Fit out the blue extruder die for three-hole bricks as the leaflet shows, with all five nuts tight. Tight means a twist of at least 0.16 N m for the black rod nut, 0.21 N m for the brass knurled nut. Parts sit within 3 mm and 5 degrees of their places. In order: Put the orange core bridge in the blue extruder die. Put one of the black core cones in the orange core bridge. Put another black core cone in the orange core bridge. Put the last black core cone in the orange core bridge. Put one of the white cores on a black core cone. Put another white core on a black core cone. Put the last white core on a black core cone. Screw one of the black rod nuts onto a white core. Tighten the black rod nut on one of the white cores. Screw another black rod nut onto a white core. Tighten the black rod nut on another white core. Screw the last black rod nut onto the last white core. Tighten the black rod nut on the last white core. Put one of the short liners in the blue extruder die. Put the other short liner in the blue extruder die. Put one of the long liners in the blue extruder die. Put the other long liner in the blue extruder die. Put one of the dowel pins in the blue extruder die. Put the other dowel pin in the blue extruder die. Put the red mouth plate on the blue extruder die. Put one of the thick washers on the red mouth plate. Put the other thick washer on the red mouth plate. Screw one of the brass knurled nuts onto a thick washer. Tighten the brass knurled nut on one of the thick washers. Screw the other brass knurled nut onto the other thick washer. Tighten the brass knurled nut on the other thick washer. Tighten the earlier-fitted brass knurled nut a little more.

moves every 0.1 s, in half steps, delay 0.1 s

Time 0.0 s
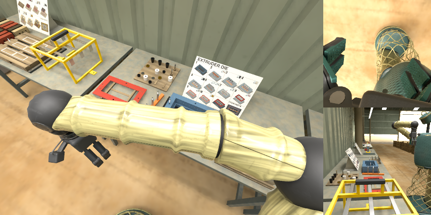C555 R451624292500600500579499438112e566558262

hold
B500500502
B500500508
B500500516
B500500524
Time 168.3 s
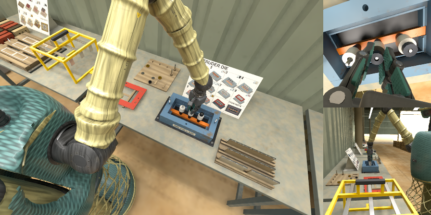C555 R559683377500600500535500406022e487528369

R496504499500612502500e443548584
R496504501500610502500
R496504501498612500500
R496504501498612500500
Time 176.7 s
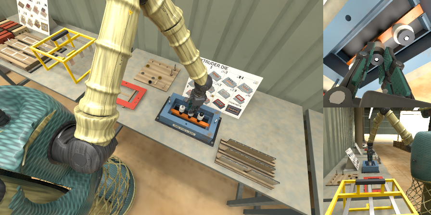C555 R559684377500600500491500400021e482533377

R496500499498608500500e443554574
R496500501498610502500
R496500501498608502500
R496500499498608500500e457558560
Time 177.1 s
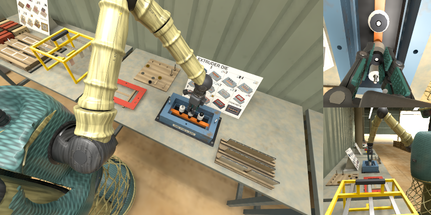C555 R559684377500600500422500438021e472544391

R496500499500610500500
R496500501500610502500e465558550
R496500501498610502500
R496500501498610502500
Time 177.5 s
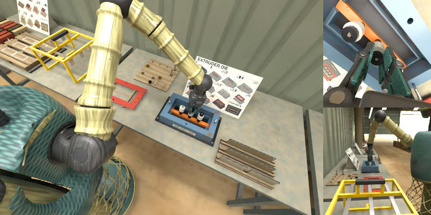C555 R559684377500600500401500515021e464556402

R496500499500610502500e478550534
R496500499500608502500
R496500501500608502500e480544526
R496500501500606502500
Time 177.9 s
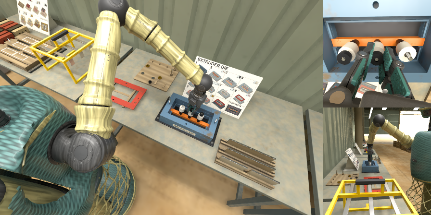C555 R559684377500600500443500582021e459566408

R496500501500604502500e485538521
R496500501500602502513
R496500501500570502500
R496500499500530502500
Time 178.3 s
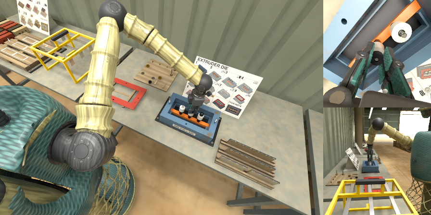C555 R559684377500600501507499600032e457573412

hold
R500500498500496500500
R498500500500462500500e501492496
R498498500500422500500
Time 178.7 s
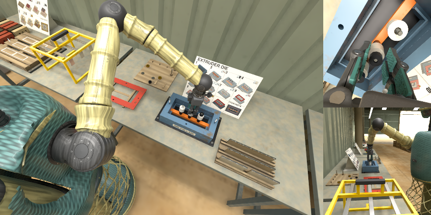C555 R559684377500600500499500600034e457572412

R498498498500398500500e514466483
R500498498500392500500
R500500500500392500500e517462477
R500498500502392500500e518460475
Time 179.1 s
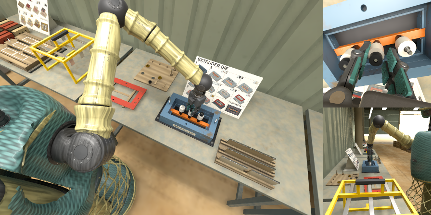C555 R559684377500600500429500571034e460564407

R498498500502394500500
R500498500502392500500e523452468
R500500500500392500500
R500500500500392498500e526452463
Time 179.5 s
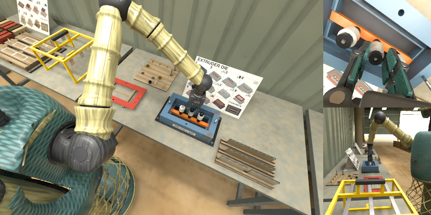C555 R559684377499600500400499498034e465554400

R500498500500394498500
R498498498500394500500e532448454
R498498500500392500500
R500498500500392500500e540448445
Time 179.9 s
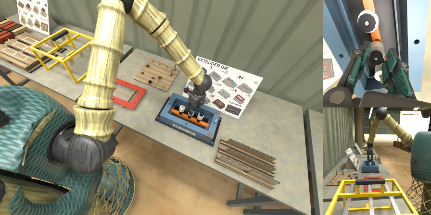C555 R559684377500600500431500427034e472543390

R500498500500392500500
R500498500500394500500e546452436
R500498500500394500500
R500498500500392500500e551458431
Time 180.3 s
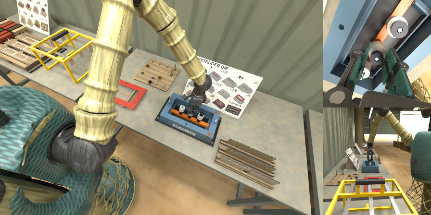C555 R559684377500600500495500400034e480535380

R500498500500394500500
R498498500500394500500
R498498500500394500500e551474431
R500498500500392500500
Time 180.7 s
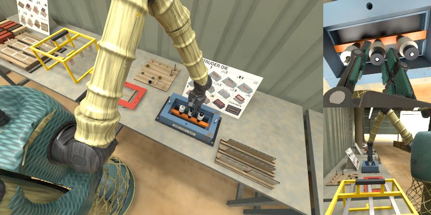C555 R559684377500600500568500427034e491527365

R500500500500394500500
R500500500500394500500e549488435
R500498500500394500500
R500498500500394500500
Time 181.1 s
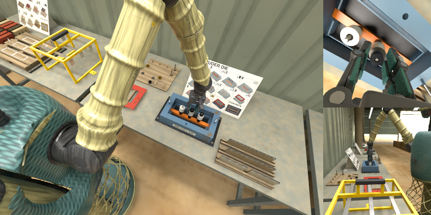C555 R559684377500600500600500508034e505523347

R498498500500394500500e548496439
R498500498500394500500
R500500500500396500500
R500500500500394500500e546508438
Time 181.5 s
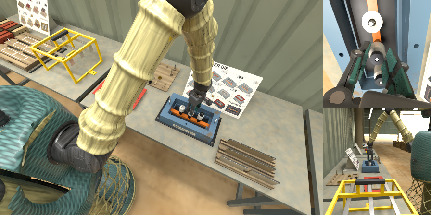C555 R559684377500600500571500570034e513522337

R500498500500394500500
R498498500500394500500
R498498500500394500500
R500500498500398500500e551522435
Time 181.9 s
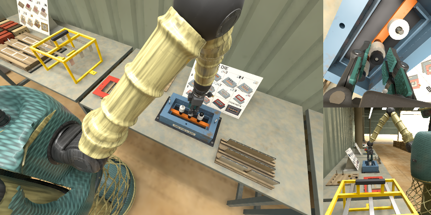C555 R559684377500600500489500599034e526526319

R500500500500430500500
R500500502500472500500
R498498502
R498498500500502500466
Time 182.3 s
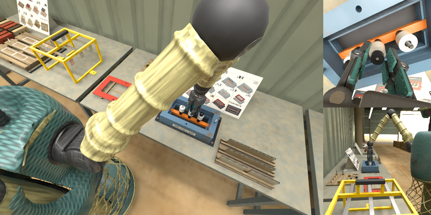C555 R559684377500600500458500591034e531528313

hold
hold
hold
hold
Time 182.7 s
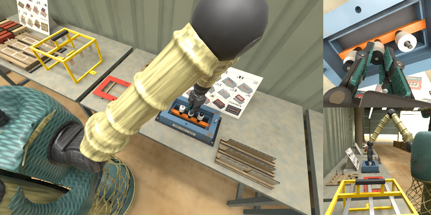C555 R559684377499600500459499591022e530528313

hold
R498500500500544500500
R498500500500588500500
R498500500498606500500
R498500500498610500500
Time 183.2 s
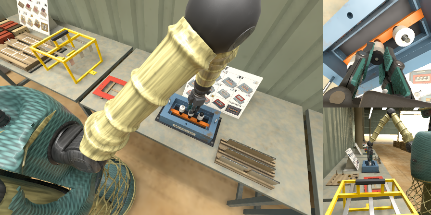C555 R559684377499600501498499600022e524525322

R498500500498610500500e443484578
R498500500498608500500
R498500500498606500500
R498500500498606500500
